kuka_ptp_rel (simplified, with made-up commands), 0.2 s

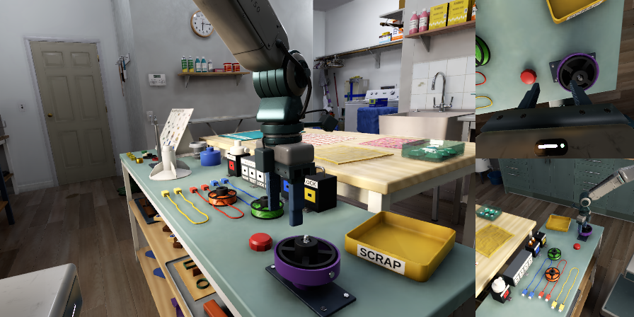R joints 14 26 32 109 -18 50 -153, 519 95 108, 1 0 -100, 1 -100 0, 62. Torso joints 432. Base. Camera 291 -290 300, 35 91 -21, 93 -37 -6

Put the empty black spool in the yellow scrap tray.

PTP_REL {A1 3.98, A2 0.48, A3 0.27, A4 0.31, A5 -0.93, A6 -0.19, A7 -7.11}
